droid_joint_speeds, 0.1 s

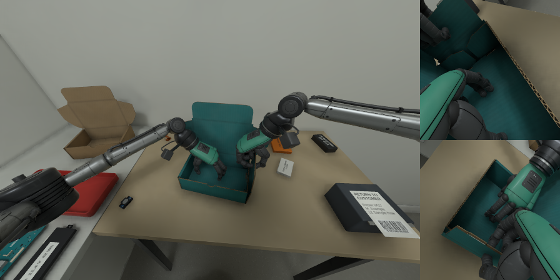R joints 106 44 -95 103 104 -66 -24, 478 -76 101, -5 -22 -97, 15 96 -23, 0, tips 18 32 110, 20 46 106, 6 45 63, -11 43 56, -22 42 51. L joints 68 38 -62 90 96 -73 -57, 500 66 19, 0 -3 -100, 14 99 -3, 68, tips 15 -6 124, 24 -90 125, 7 -89 125, -10 -41 64, -21 -40 59. Torso joints 197. Base. Head 7 29. Camera 170 12 455, 77 11 -63, 12 -99 -2

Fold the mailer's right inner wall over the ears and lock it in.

[-0.31, 0.69, 0.20, 0.27, 0.24, 0.35, -0.52, 1.00, 0.000, 0.000, 0.000, 0.000, 0.000, 0.000, 0.000, 0.000, 0.000, 0.000, 0.000, 0.000, 0.000, 0.000, 0.000, -0.01, 0.01, 0.01, 0.00, 0.01, 0.00, -0.01, 0.27, 0.000, 0.000, 0.000, 0.000, 0.000, 0.000, 0.000, 0.000, 0.000, 0.000, 0.000, 0.000, 0.000, 0.000, 0.000, 0.000, 0.000, 0.000, 0.00, 0.00, 0.00]
